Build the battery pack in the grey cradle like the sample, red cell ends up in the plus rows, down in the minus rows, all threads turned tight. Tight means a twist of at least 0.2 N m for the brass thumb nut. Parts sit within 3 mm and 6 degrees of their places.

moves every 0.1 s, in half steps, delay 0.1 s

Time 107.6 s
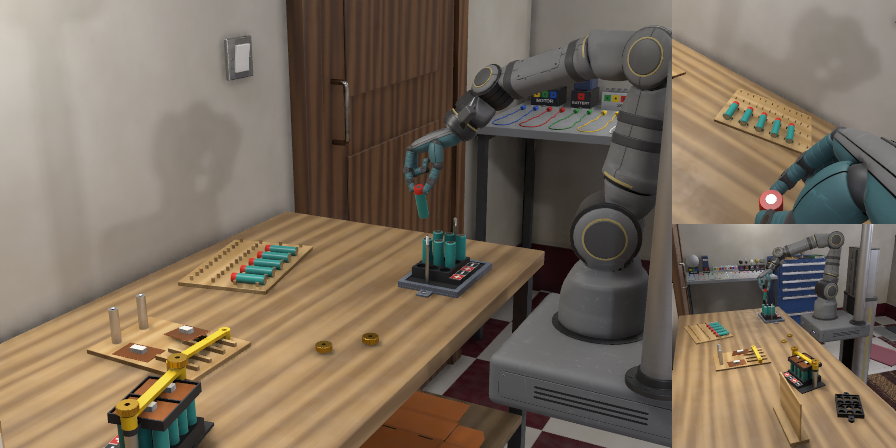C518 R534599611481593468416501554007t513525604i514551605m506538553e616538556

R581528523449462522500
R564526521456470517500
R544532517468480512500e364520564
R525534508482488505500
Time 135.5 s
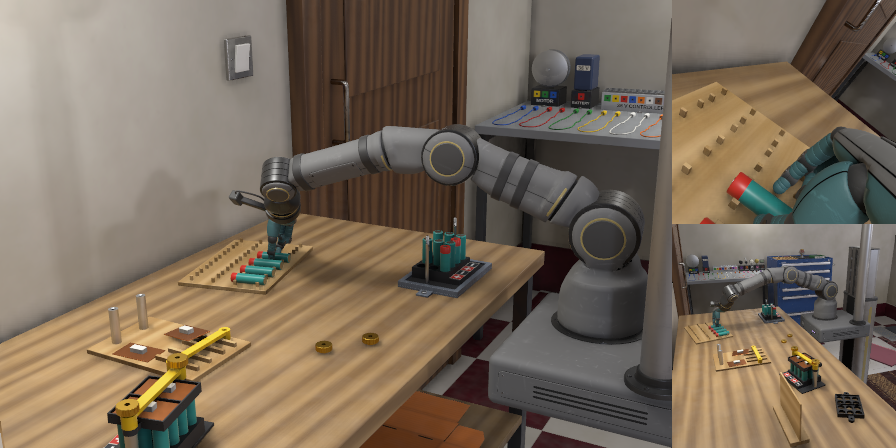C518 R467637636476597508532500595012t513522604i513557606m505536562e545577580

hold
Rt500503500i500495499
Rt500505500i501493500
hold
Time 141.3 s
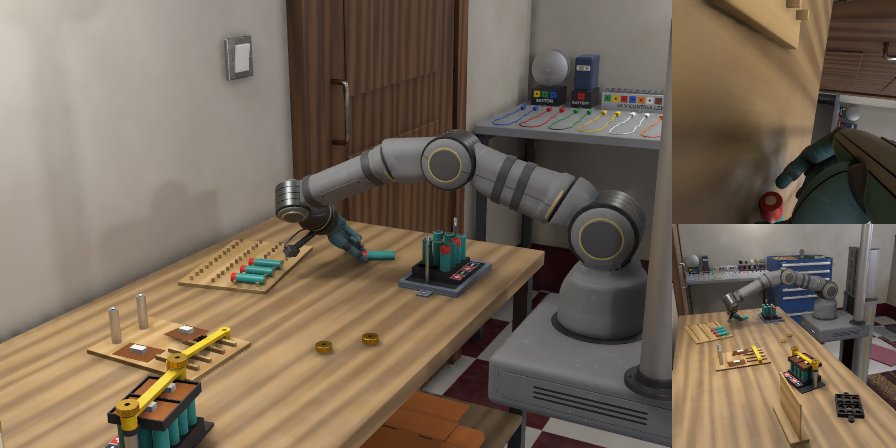C518 R509640640571570498503500600020t512516604i513562605m505537562e545580583

Rt501503500i500498500
Rt501505500i500495500
Rt500505500
Rt500504500i500495500
Rt500504500i500495500
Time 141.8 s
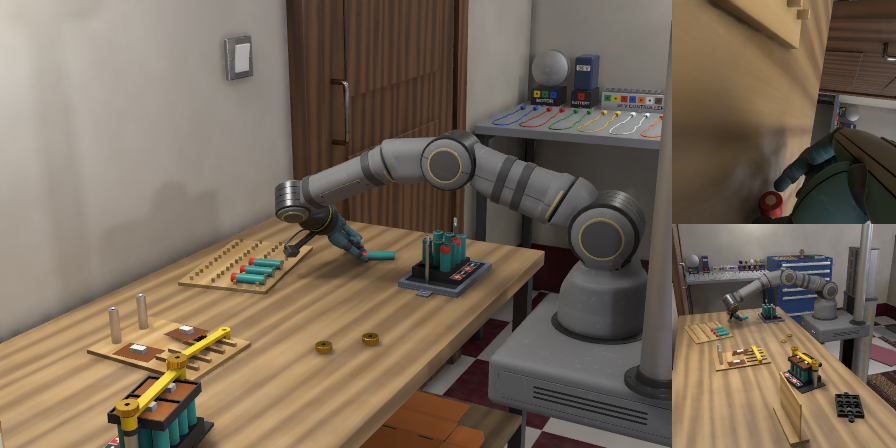C518 R510640640571570499502499600015t513520604i513558605m505537562e545580583

Ri500495500
Rt500504500i500495500
Rt500504500i500495500
Rt500502500
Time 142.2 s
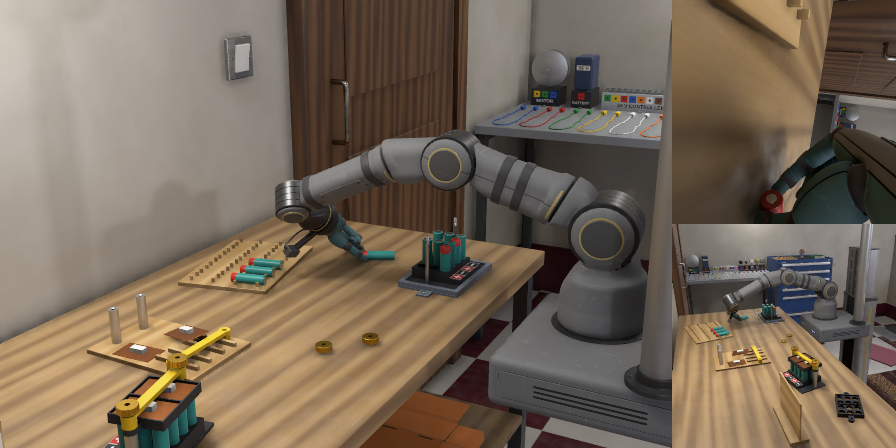C518 R510640640571570499503499600008t513524604i513553606m505537562e545580583

Rt500503499i501496499
Rt500507498i501492497m500500498
Rt501510497i502490496m500500497
R502498501500500503500
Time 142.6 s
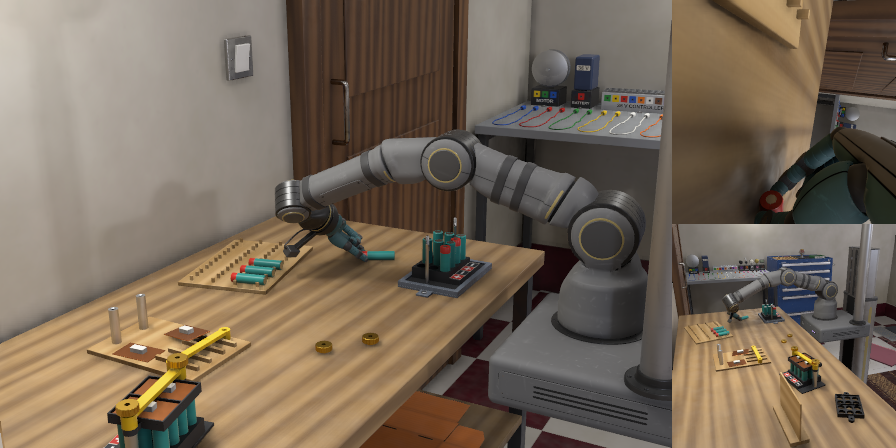C518 R510640640571570499503499600007t513524604i513551605m505537561e545580583

R502492501501500511500t501512497i502490497m500500497
R504484501500500524500m500500497
R504474501501500541500t501511497e547418504
R507466501501500554500
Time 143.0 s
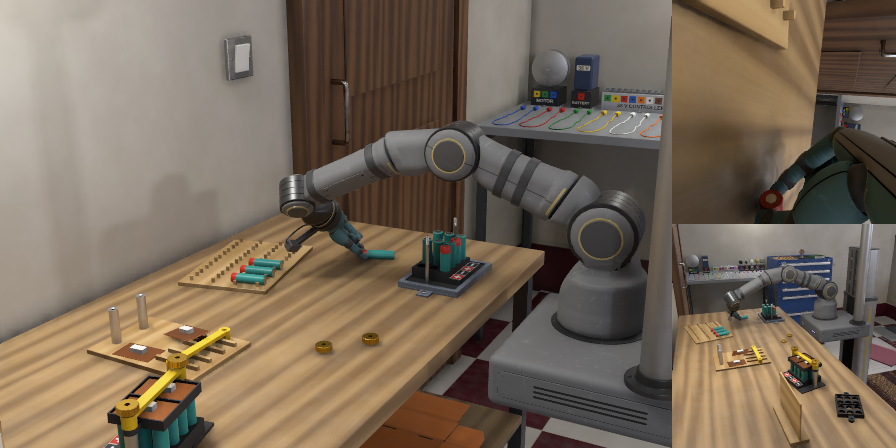C518 R510639640565576499503499600006t513525604i514551605m506537558e547576583

R510462501501500562500m500500497
R511464499501500565500
R511466499500500567500
R511470499500500567500m500500498
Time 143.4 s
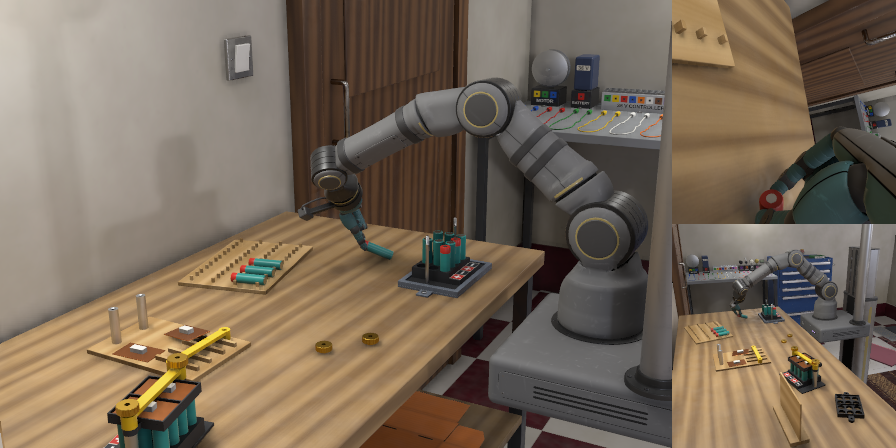C518 R510633640533594500503499600006t513525604i514551605m506537555e559559582

R511474502502500568500
R511476502503500566500
R510474501503500566500
R513468498501498565500
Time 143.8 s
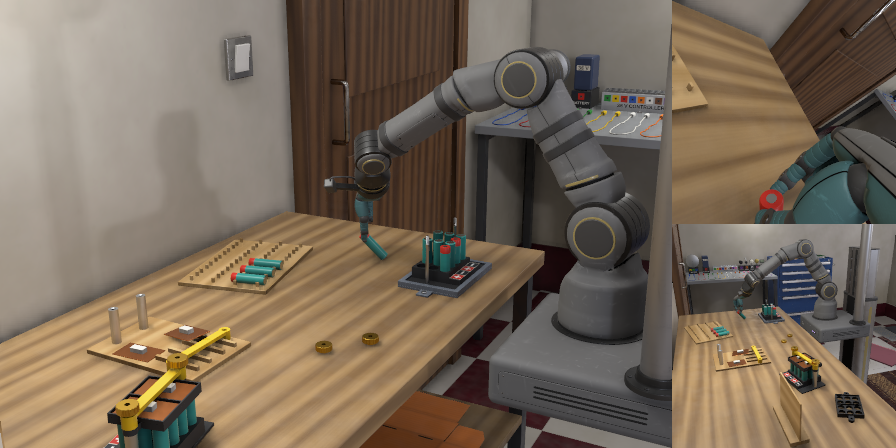C518 R511629640493600501503499600006t513525604i514551605m506537553e573547578

R518454495499490555500
R526442488497482543500
R537430482498468514500
R546428474501456490500
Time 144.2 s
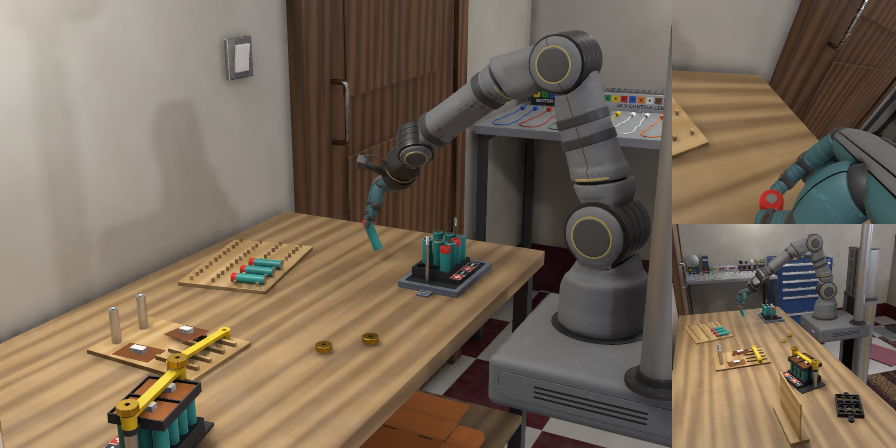C518 R513621639462593499496500600006t513525604i514551605m506537553e585540571

R552436468504444477500
R556450464504438477500
R560464462501436487500
R560474462497436497500
